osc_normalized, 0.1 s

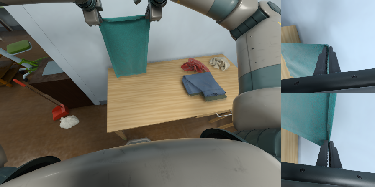R 751 -146 1320, 81 1 -59, 59 1 81, 4. L 746 114 1319, 81 1 -59, 59 1 81, 6. Base. Head -9 57. Camera 126 -11 1523, 53 -8 -84, -15 -99 0

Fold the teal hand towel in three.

[0.046, 0.048, -0.039, -0.001, 0.009, 0.001, 0.98, 0.043, 0.044, -0.038, 0.000, 0.008, 0.000, 0.89, 0.000, 0.000, 0.000, 0.000, 0.000]
